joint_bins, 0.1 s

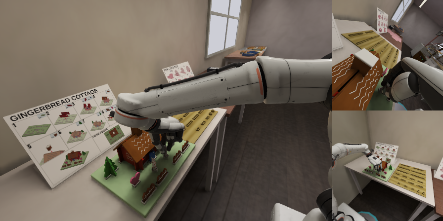R joints -18 17 90 -72 107 80, 601 23 68, 0 -6 -100, 1 -100 6, 1, tips 21 54 177, 34 74 178, 9 78 178, -15 61 80, -31 59 72. Torso joints 333. Base. Camera 316 404 482, 51 -73 -46, -83 -55 -5

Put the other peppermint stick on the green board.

128 128 128 128 128 128 0 128 128 128 128 128 128 128 128 128 128 128 128 128 128 128 128 128 128 128
